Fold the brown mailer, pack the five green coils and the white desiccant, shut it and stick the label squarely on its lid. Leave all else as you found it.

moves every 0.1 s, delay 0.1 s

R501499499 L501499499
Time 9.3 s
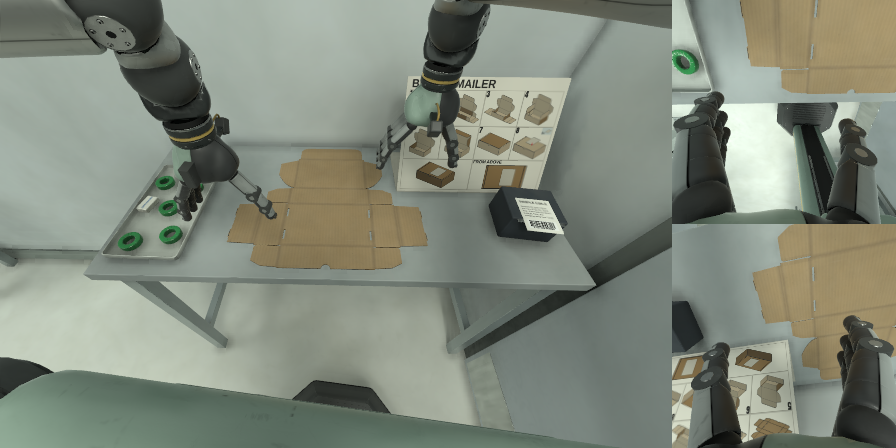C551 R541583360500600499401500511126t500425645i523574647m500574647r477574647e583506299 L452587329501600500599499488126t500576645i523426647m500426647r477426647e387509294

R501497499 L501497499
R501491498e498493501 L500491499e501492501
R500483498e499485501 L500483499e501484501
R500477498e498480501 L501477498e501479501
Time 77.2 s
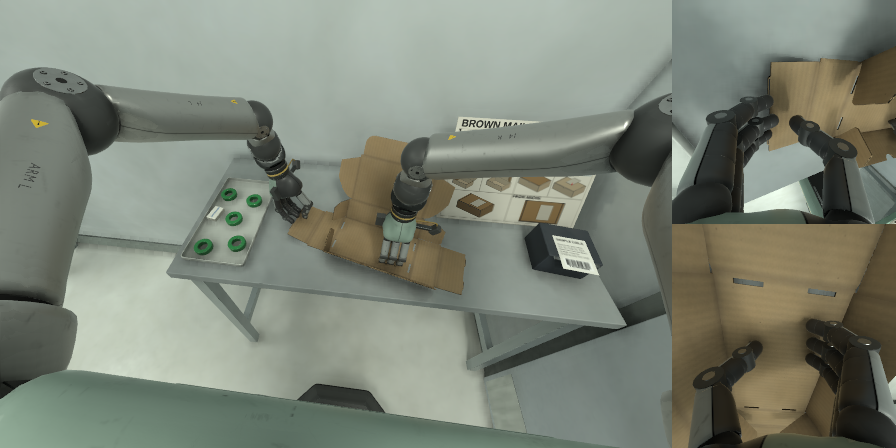C551 R537649347497600499484499401051t500466645i523533646m500534646r477533646e591538309 L475642375528596490589471465011t500515645i523479649m500486647r477479649e418539324

Rm500497501 L518489492i500517494r500517494
L521491491i500518494r500518494
L523493490i500519493r500519493
L525496489i500519493r500519493
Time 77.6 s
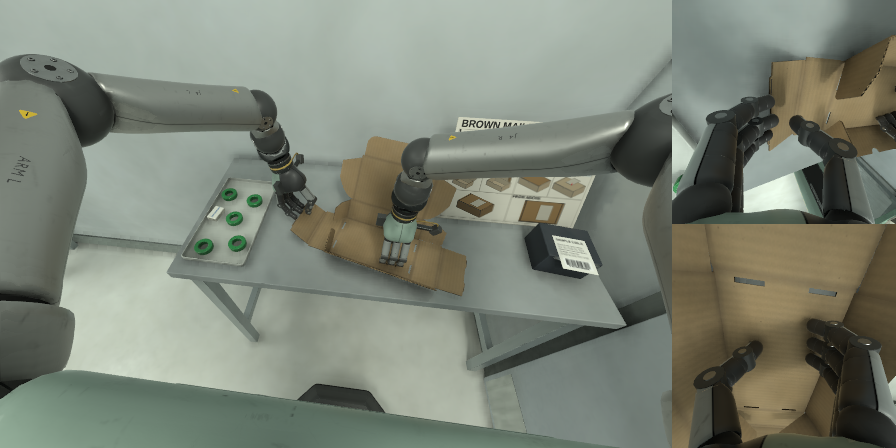C551 R538649347497600499484499401051t500466645i523535647m500534647r477533646e591538309 L479636374527596490589471465011t500515645i523484647m500486647r477482647e419536325

Ri500524501 L525500488i500517494r500518494
Ri500523501m500496500 L518505491i500508498r500509498
Li500499502r500499502
Ri500522502 Li500493504r500494504
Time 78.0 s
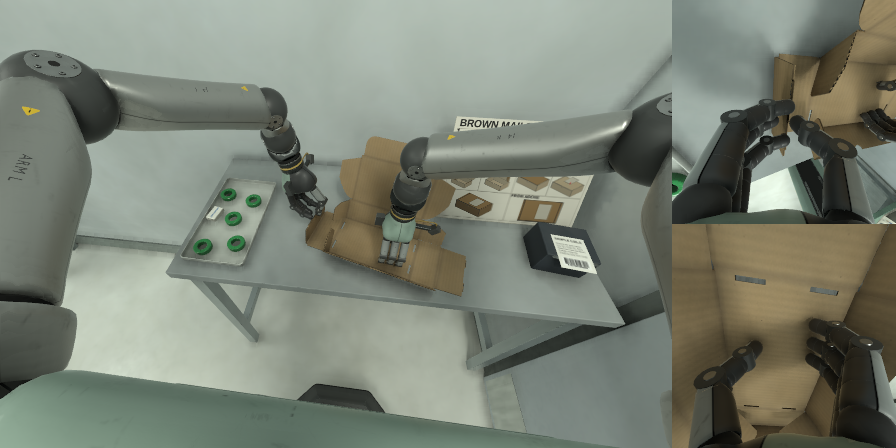C551 R536649347497600499484499401051t500466645i523536646m500534647r477533646e590538309 L485635371528595488588469464011t500516645i523503639m500486647r477502639e420536325

Ri500521502 Li500489506r500489506
Li500485507r500487507
Ri500520502 Li500483507r500484507
Rm500495499 Li500481507r500483507
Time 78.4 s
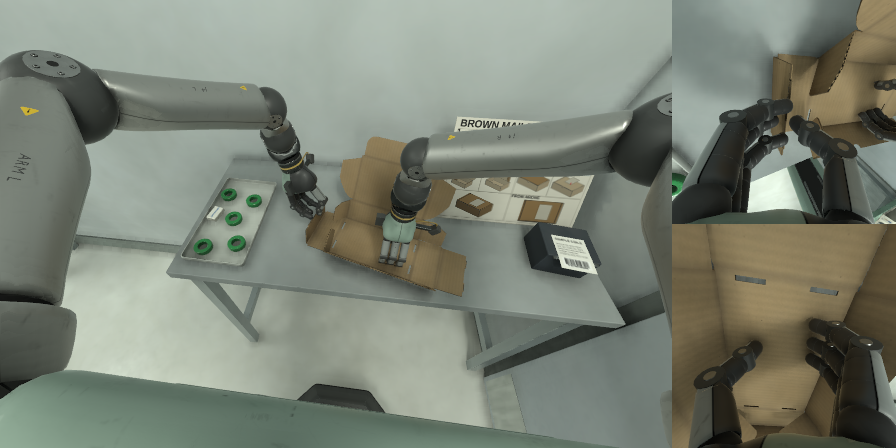C551 R537649348497600499484499401051t500465645i523536647m500534647r477533646e590538310 L485634372529595488588469464011t500515645i523498642m500486647r477498642e420535325

Rt500498500i500519502 L500506499i500480507r500482507
Li500480507r500481507
Ri500518503m500501500 Li500480507r500481507
Rm500503500 Li500480507r500481507
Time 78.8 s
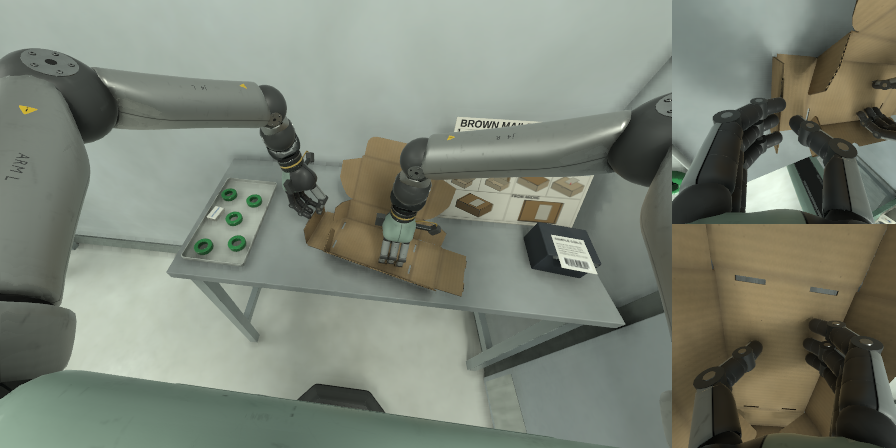C551 R537649348497600499484499401047t500465645i523536646m500530646r477533646e590539310 L485633372529595489588469464011t500515645i523491644m500486647r477491644e420535326

Rt500498500i500517503 Li500480507r500482507
Li500481507r500482507
Ri500517503 Li500482506
Ri500516503
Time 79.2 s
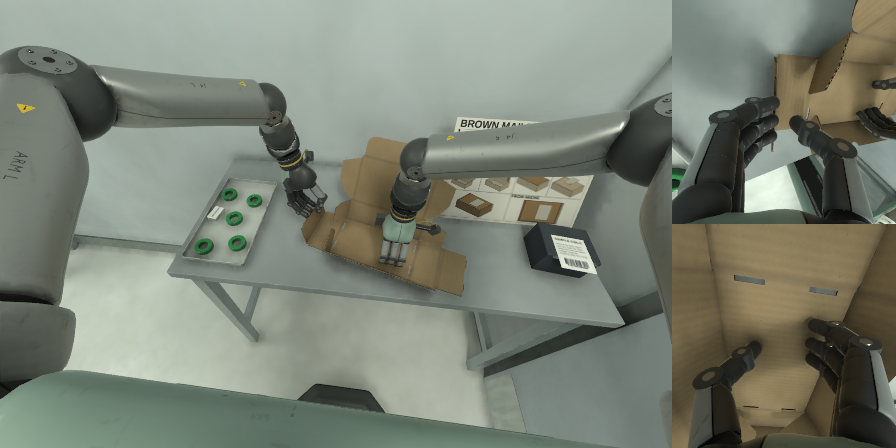C551 R537649348497600499484499401050t500465645i523535646m500533646r477533646e590539310 L485633373528595489588470464011t500516645i523484647m500486647r477483647e420534326

hold
Li500489503r500492504
Ri500515503 Li500495502r500498502
Li500505500r500508500
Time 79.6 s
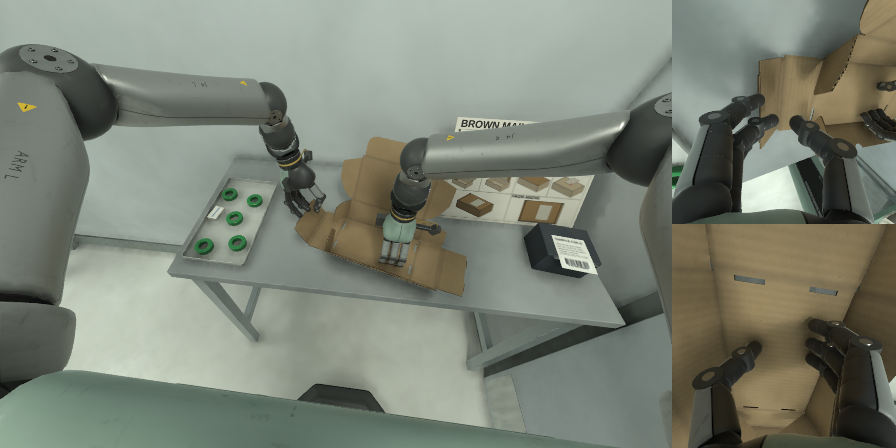C551 R537649347498600499484499401050t500465644i523536646m500533646r477533646e590538310 L483634373526596489589472464011t500516645i523462651m500486647r477461652e421534325

Ri500514504 Li500514499r500517499
Li500520498r500523498
Rt500499501i500513504 Li500525496r500527496
Rt500499501 Li500528495r500531495
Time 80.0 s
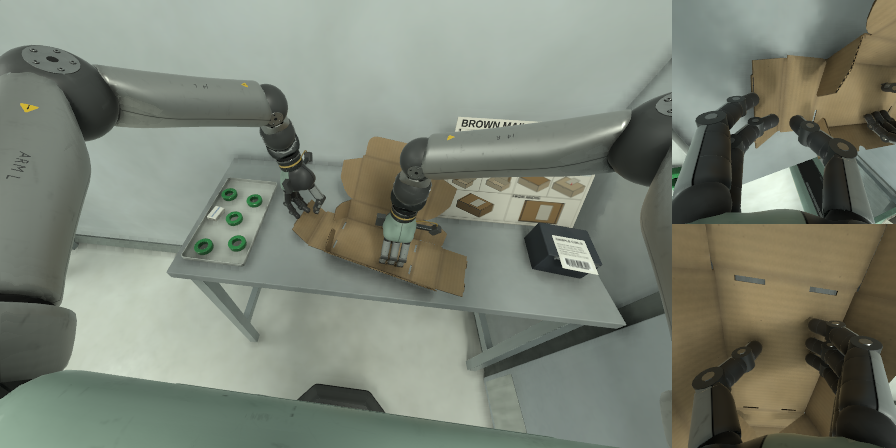C551 R537649347498600499484498401050t500465645i523535647m500533646r477533646e590538310 L483634373526596490589473464012t500516645i523465652m500486647r477464652e421534325

Ri500513503 Li500530493r500533492
Ri500512503 Li500528491r500532490
Li500520492r500524491
Li500506497r500509496
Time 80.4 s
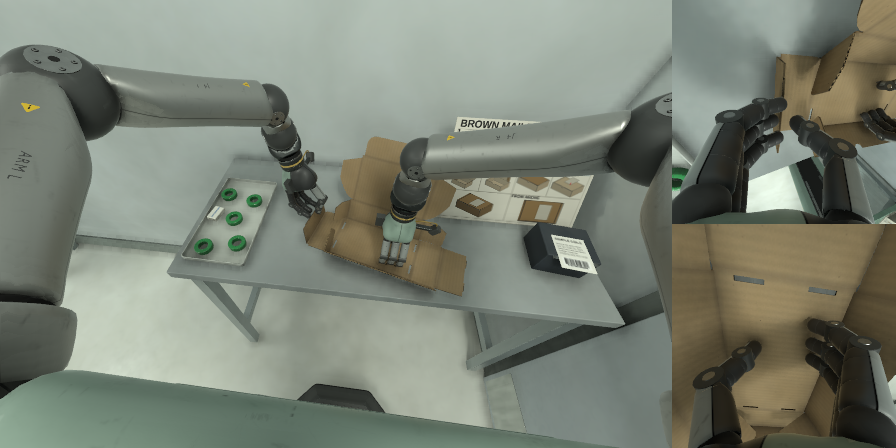C551 R536649347497600499484499401050t500465645i523535647m500533646r477533646e590538310 L485635372527596489588471464011t500516645i523501640m500486647r477501641e421535326

Li500497502r500500501
Ri500511503 Li500492504r500494503
L499499500500500499500i500488506r500491505
Rt500500501i500510503 L494492502499500498500i500485507r500488506
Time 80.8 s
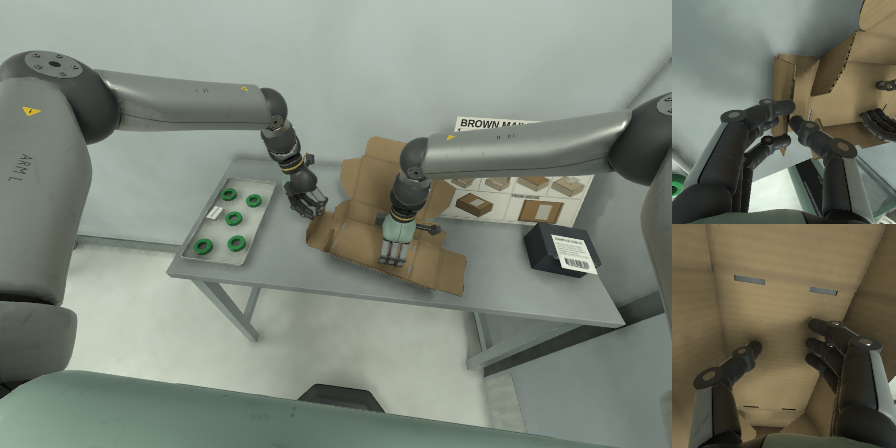C551 R537649347497600499484499401050t500465645i523535647m500533646r477533646e590538310 L485635371529595488588469464011t500515645i523500640m500486647r477501640e420536325

L486488505499501498500i500484507r500486506
Ri500509503 L476496510499501498500i500488505r500489504
Ri500508503 L472509512498500497500i500495502
Ri500508504 L476523510498499496500i500499500
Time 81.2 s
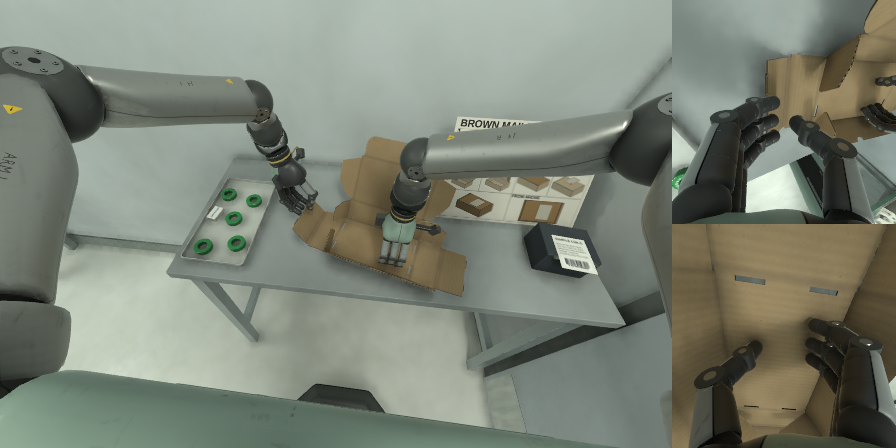C551 R537649347497600500484499401050t500465645i523535647m500533646r477533646e590538310 L476634375532594486586465464011t500515645i523485648m500486647r477487647e416536324

Rt500499500 L485528506498500496500i500501499r500499500
Ri500507504 L499524500498500496500i500501499
L512516496499500496500
L518507493
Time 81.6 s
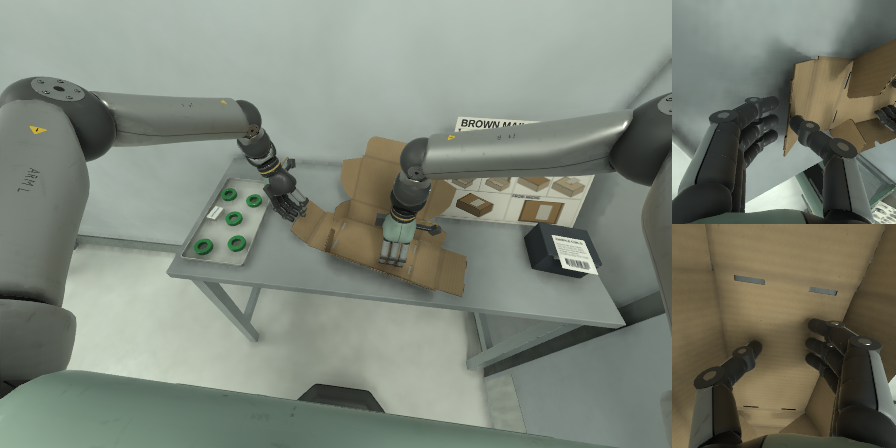C551 R537649347498600499484499401050t500465645i523535647m500533646r477533646e590538309 L474644376538591484584458465011t500515645i523486647m500486647r477486647e415543325

Ri500507503 L519501492500500499500
Rt500500499i500506503 L517501493
L514504494
Rt500501499 L513503495500500501500
